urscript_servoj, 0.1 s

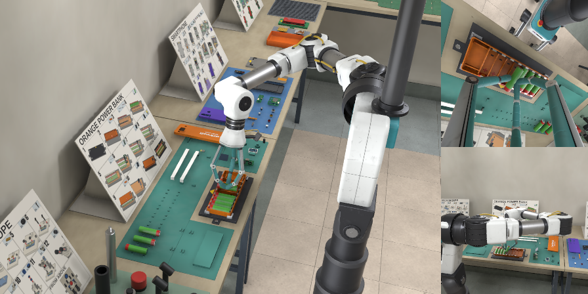R joints 72 63 -90 114 -98 70 140, 404 -183 50, 0 19 -98, -1 98 19, 10, tips 0 -15 197, 3 9 196, -4 9 195. Torso joints 405. Base. Camera 65 1356 1227, 20 -81 -55, -96 -27 6
servoj([1.2566, 1.1044, -1.5626, 1.9950, -1.7104, 1.2212, 2.4417])
rq_move(241)
set_thumb([0.000, -0.015, 0.197])
set_index([0.003, 0.009, 0.196])
set_middle([-0.004, 0.009, 0.195])
set_torso([0.405])
set_base([0.000, 0.000, 0.0000])

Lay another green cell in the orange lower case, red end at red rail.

servoj([1.2411, 1.1003, -1.5682, 1.9881, -1.7217, 1.2068, 2.4316])
rq_move(174)
set_thumb([0.000, 0.025, 0.179])
set_index([-0.035, -0.020, 0.169])
set_middle([0.034, -0.019, 0.169])
set_base([0.000, 0.000, 0.0001])
